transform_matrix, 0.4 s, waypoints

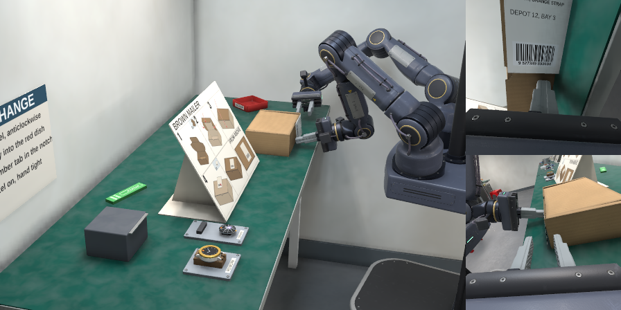R 531 -62 66, -26 94 -23, 96 23 -14, 32. L 474 116 26, 91 27 -31, -29 -9 -95, 0. Base. Camera -223 1899 766, 44 -81 -39, -88 -48 0
right matrix: 0.075 0.962 -0.262 0.531 0.259 0.235 0.937 -0.062 0.963 -0.138 -0.232 0.066; gripper: 0.032
left matrix: 0.286 -0.293 0.912 0.474 -0.958 -0.089 0.272 0.116 0.001 -0.952 -0.306 0.026; gripper: 0.000
base: 0.000 0.000 0.000

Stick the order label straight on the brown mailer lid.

right matrix: 0.081 0.960 -0.268 0.530 0.300 0.233 0.925 -0.061 0.951 -0.155 -0.269 0.051
left matrix: 0.285 -0.293 0.913 0.474 -0.959 -0.088 0.271 0.116 0.001 -0.952 -0.306 0.026
